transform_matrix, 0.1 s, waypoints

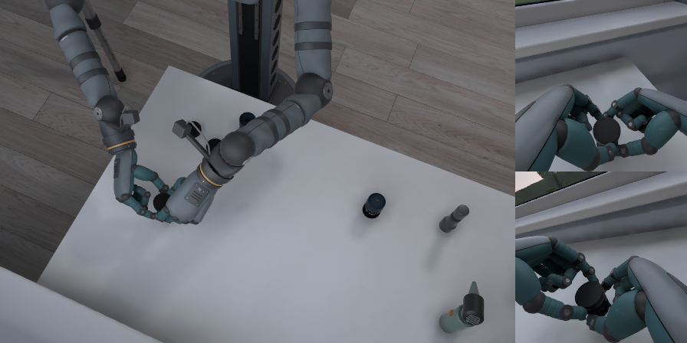R 596 88 62, 4 82 -57, 100 -5 0, 19, tips 14 23 124, 15 69 125, 7 45 63, -10 42 56, -22 41 51. L 594 101 87, -1 -53 -85, -100 2 0, 21, tips 15 -22 124, 15 -72 125, 7 -44 72, -10 -40 64, -21 -39 58. Camera 873 413 1105, -38 -15 -91, -40 92 1
right matrix: 0.026 0.999 0.042 0.596 0.571 -0.050 0.820 0.088 0.821 0.002 -0.571 0.062; gripper: 0.019; thumb: 0.014 0.023 0.124; index: 0.015 0.069 0.125; middle: 0.007 0.045 0.063; ring: -0.010 0.042 0.056; little: -0.022 0.041 0.051
left matrix: -0.013 -1.000 -0.010 0.594 -0.849 0.017 -0.529 0.101 0.529 0.002 -0.849 0.087; gripper: 0.021; thumb: 0.015 -0.022 0.124; index: 0.015 -0.072 0.125; middle: 0.007 -0.044 0.072; ring: -0.010 -0.040 0.064; little: -0.021 -0.039 0.058

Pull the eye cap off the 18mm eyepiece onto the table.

right matrix: 0.028 0.999 0.044 0.596 0.569 -0.052 0.821 0.088 0.822 0.002 -0.569 0.063; gripper: 0.004; thumb: 0.019 0.064 0.107; index: 0.023 0.028 0.106; middle: 0.007 0.044 0.063; ring: -0.010 0.043 0.056; little: -0.021 0.041 0.052
left matrix: -0.013 -1.000 -0.012 0.594 -0.849 0.017 -0.528 0.101 0.528 0.003 -0.849 0.091; gripper: 0.005; thumb: 0.019 -0.061 0.108; index: 0.021 -0.033 0.108; middle: 0.007 -0.044 0.069; ring: -0.010 -0.040 0.061; little: -0.020 -0.040 0.055
